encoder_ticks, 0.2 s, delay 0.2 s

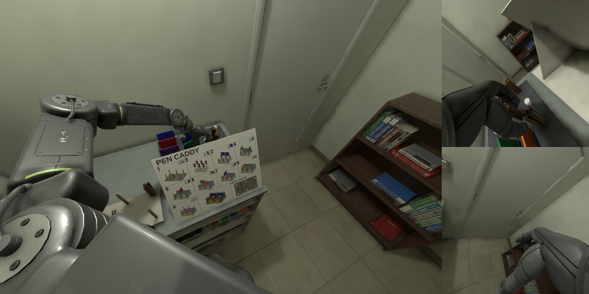R joints -22 134 45 94 111 -68 36, 526 -266 563, 0 0 -100, 100 0 0, 81, tips 13 -10 103, 18 89 104, 3 90 105, -11 90 102, -24 88 86. L joints 93 60 -123 85 122 -27 -41, 550 316 138, -1 0 -100, -73 69 0, 36, tips 13 -15 104, 20 -64 106, 5 -64 105, -9 -34 56, -18 -33 50. Torso joints 931. Base. Head 23 49. Camera 126 30 678, 61 26 -75, 39 -92 0
1794,3574,2564,3116,3309,1269,2454,81,13,-10,103,18,89,104,3,90,105,-11,90,102,-24,88,86,3101,2734,647,3017,3435,1743,1581,36,13,-15,104,20,-64,106,5,-64,105,-9,-34,56,-18,-33,50,931,0,0,2048,2309,2602

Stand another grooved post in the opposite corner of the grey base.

1795,3573,2564,3117,3309,1269,2454,81,13,-10,103,18,89,104,3,90,105,-11,90,102,-24,88,86,3058,2705,661,2991,3437,1773,1574,36,13,-15,104,20,-64,106,5,-64,105,-9,-34,55,-18,-33,50,931,0,0,2048,2309,2602
